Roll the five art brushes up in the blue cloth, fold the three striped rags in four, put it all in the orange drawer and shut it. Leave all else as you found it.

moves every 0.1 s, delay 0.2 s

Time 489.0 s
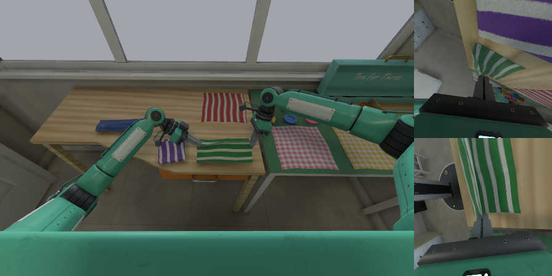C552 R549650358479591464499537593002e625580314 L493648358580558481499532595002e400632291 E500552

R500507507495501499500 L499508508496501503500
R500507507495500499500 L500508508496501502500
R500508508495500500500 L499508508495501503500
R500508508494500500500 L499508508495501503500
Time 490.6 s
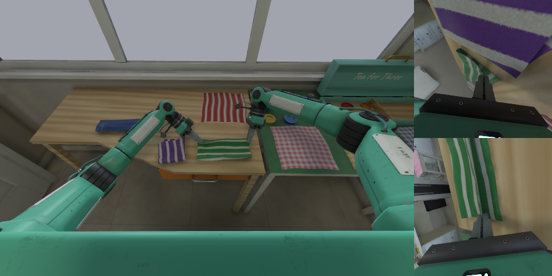C553 R549660368479580444499557582002e606587323 L494659370572560466500550587002e412626305 E500552

R500497496501500499500 L499497497
R500495493502500500500 L499495495501500500500
R500493491503500500500 L499493492503499499500
R501492490504500500500 L500492491504499498500
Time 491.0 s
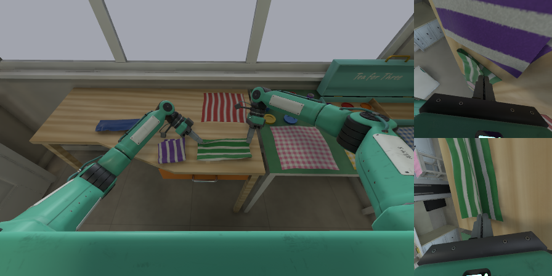C553 R549659367479581445500556583002e608586322 L493658369572560466499549587002e411626304 E500552

R500492490504500500500 L500491490503499498500
R500492490504500500500 L500491491502500499500
R500494493503500500500e507494498 L499494493502500499500
R500495495 L499496496
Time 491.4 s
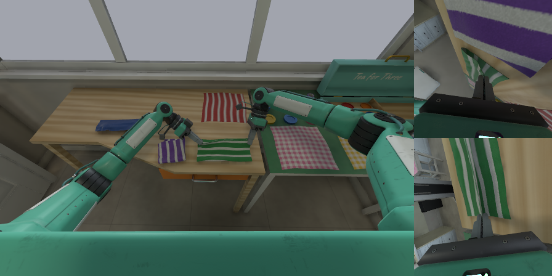C552 R549656363479584450500551586002e614585320 L493655365574560470499545589002e408628300 E500552

R500498498 L500499498
R500502500499500500500 L500502500499500501500
R500505502497500500500 L500505502498501501500
R499506503496500500500 L499506503497501501500
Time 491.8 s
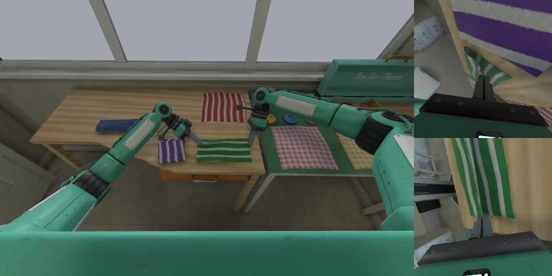C552 R549656363479584450500551586002e616583319 L494655365574560470499545589002e407628300 E500552

R500507504496500500500 L499507504497501502500
R500506504496500500500 L499507504497500502500
R500505503 L499505503497500501500
R500503502498500499500 L499503501498501501500
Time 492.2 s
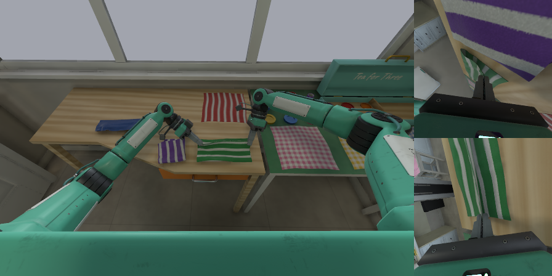C553 R549659364479581446500556583002e611586321 L493658367573560467499549587002e410627302 E500552

L500501500
hold
hold
hold
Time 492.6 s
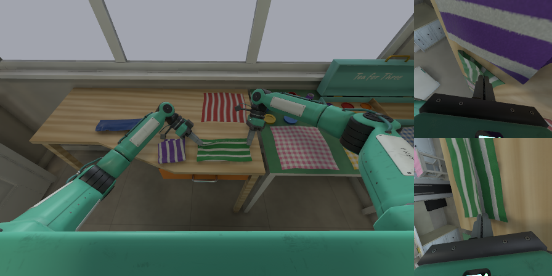C553 R549660365479580444500557582002e609586322 L494659367572560465500550587002e411627303 E500552

R500499499500500500506 L499499499500500500510
L499499499500500500506
hold
hold
R500499500500500500506 L500499500500500500506
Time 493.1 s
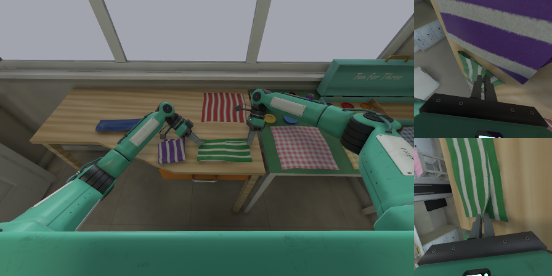C553 R549660365479580444500557582006e609586322 L493659367572560465500550586006e411627303 E500552

R500498500
L500498499
hold
R500499499500500500506 L499498499500500500506
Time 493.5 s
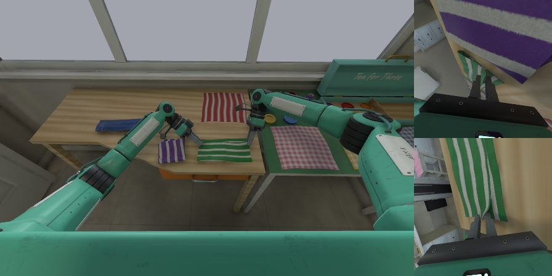C553 R549660365479580444500557582012e609586322 L493659367572560465500550586012e411627303 E500552

R500498499
R500497500 L499498501
R501496502 L498497501
R502496504500500500504 L495495502501500500504
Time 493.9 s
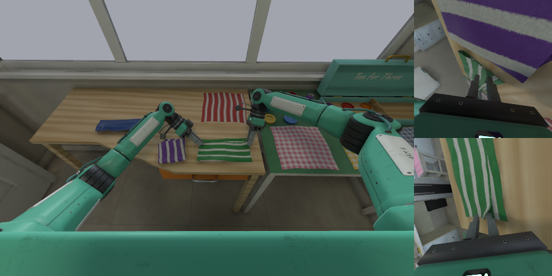C553 R549660366479580444500558582018e609586322 L493659368572560465500550586018e411627303 E500552

R502495505 L492495503
R503494507 L490494504
R503493509 L490493504
R503493509501500500504 L491493504500500500504
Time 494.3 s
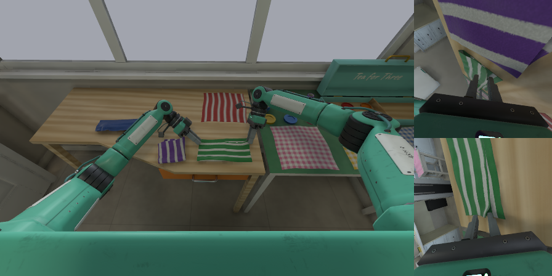C553 R551658369479580444500558582022e608586323 L490657369572561466500550587022e410625304 E500552

R502493508 L494493503
R501494507501499500500 L496493501
R500494506501498500500 L498493499501501501500
R500494505502497501500 L499493497502503502500
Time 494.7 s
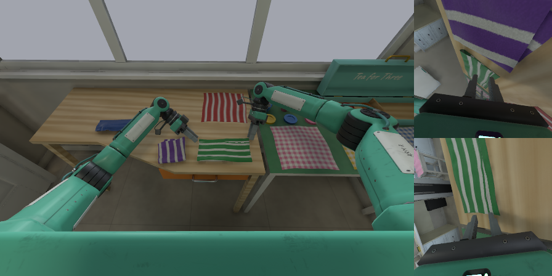C553 R551656372479580444499557582026e606584324 L488654371572561466499550587026e409624305 E500552

R499493506503495502500 L500493496504504502500
R498493506504494503503 L501493496506506503503
R497493506505492503500 L500493495507507505500
R498493506507490503500 L500492494508509506500
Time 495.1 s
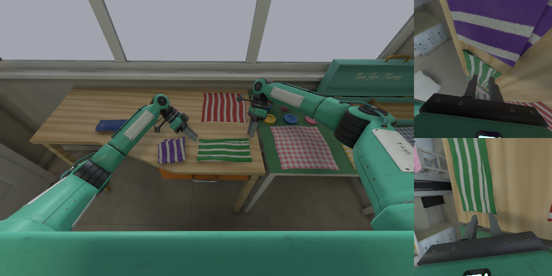C553 R551654375481582446493554584029e604583326 L488652370568565465503545589029e408623306 E500552

R498493507508489504500e497492504 L500492493509510506500
R497493506508488505500 L501492492510511507500
R497493506508487505500 L501493492511511507500
R497492506509487505503 L501492492511512508503
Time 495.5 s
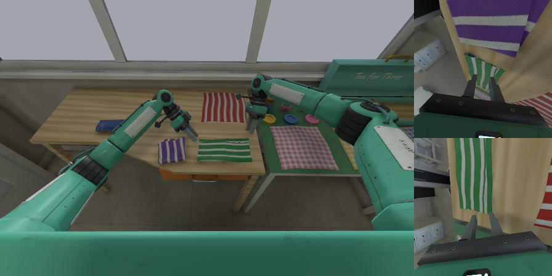C553 R550651378484586452477544587029e604580326 L488649367557575465512534593029e407620308 E500552

R497492506509486505500 L500492492511513508500
R497493505509486505500 L500492492512513508500
R496494505510486505500 L500493491512513508500
R497494505510486505500 L500494491512513508500
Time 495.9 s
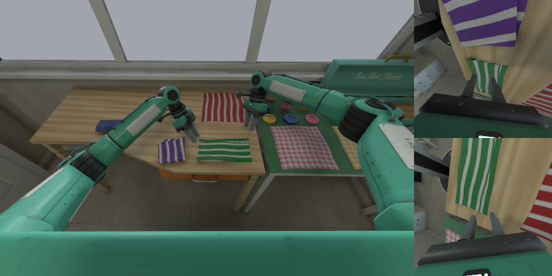C553 R548649381486591460457531585032e606578326 L488646364542586470526521594032e406616311 E500552

R497494505509486505500 L500493492511512508500
R497494505508487505500 L500494492511512508503e499488508
R497495504508488504500 L501494492510511507500
R497495503508489504503 L501494493509510506500
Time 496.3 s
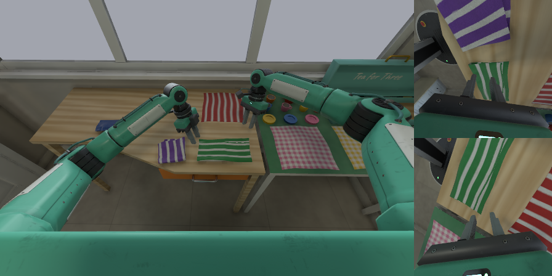C553 R547646383486594470439516578032e608577325 L488644361526594479541510591033e405612314 E500552

R497495503507490504500 L500495493508509506500
R498496503506491504500 L500496495508508505500
R498496502505492503500 L500497495507507504500
R498497501504494502500e501496500 L500497496505505503500
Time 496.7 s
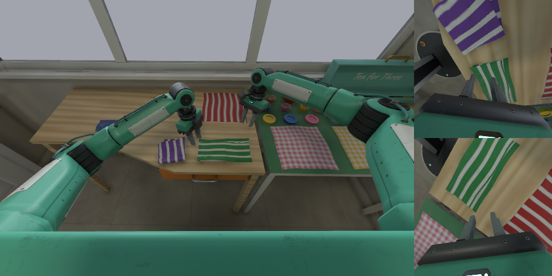C553 R546645385484596477427504569035e610577324 L489642359515598488552502585035e405609316 E500552

R499497500503496501500 L500497497503504502500
L500498498501502501500
hold
hold
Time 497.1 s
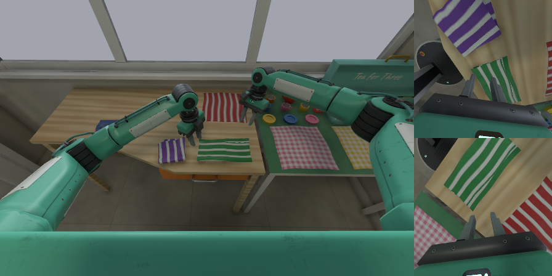C553 R546644386484597480423500564035e611575324 L489642358512599492557500582035e405608316 E500552

hold
R497499498500498500500 L501499497501503501500
R496500498500495500500 L504500494501506501500
R494500498500493500500 L506500491502509501500
R493500498500492500503 L507500490502511501503
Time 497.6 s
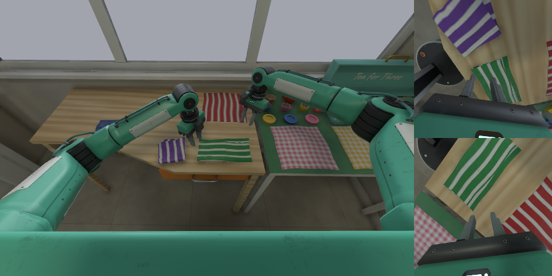C553 R545644386484597480421500561035e611576324 L490642357510599492560500580035e405608317 E500552

R492500497500491500500 L508500490502513502500
R491500496499490500500 L510501489502514502500
R491501496499489500500 L511502488502515502500
R489501496500489500500 L511501487502515501500
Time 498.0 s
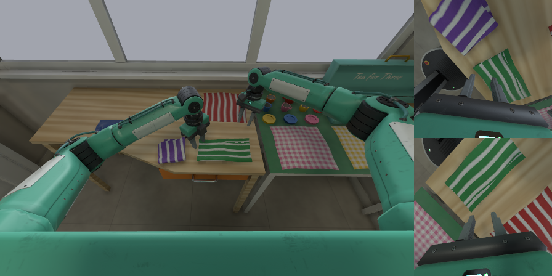C553 R543645385486597478415500553038e607576326 L493642354507600493571500570038e408607318 E500552

R489501496500489500500 L511501487503515501500
R489501495500489500500 L512501488503516502500
R489502495500489500500 L513502489503516502500
R489502495500489500500 L513502490502516502500
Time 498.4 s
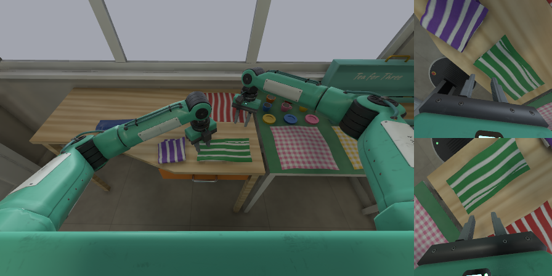C553 R538646383490596475407500536038e603577328 L498643348503600496587499550038e411607319 E500552

R489502496499490500500 L512503491502514501500
R489502495500491500503 L511502493502513501503
R489502495500493500500 L511503494502512501500
R490502495500494500500 L511502496502511500500e509495505
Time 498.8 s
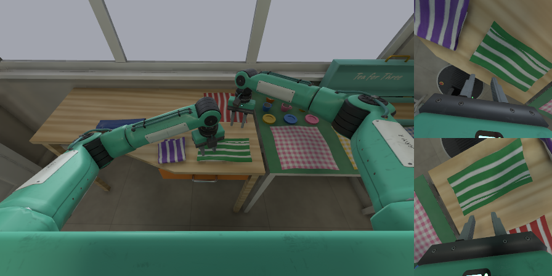C553 R533647382494596473403500522041e599578329 L503645345500600499595500531041e415606321 E500552

R490503495500495500500 L511504498501509500500
R489505493500495500500 L511504499501508500500
R489506493500496500500e491501503 L512507500501508500500
R489507492500496500500 L512508501501508500500
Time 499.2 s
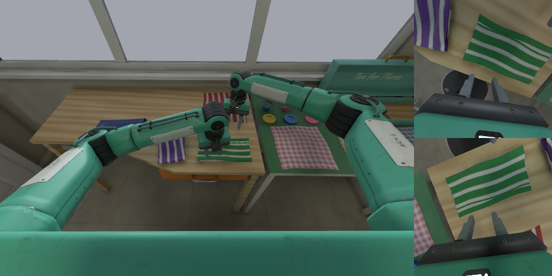C553 R530649380496596473401500515041e596579330 L508646345500600500598500518041e419605323 E500552

R489507492500496500500 L512509501501508500500
R489508491500496500500 L512510501501508500500
R489508491500497500500 L511510501501507500500
R490509491500497500500 L511509501501506500500
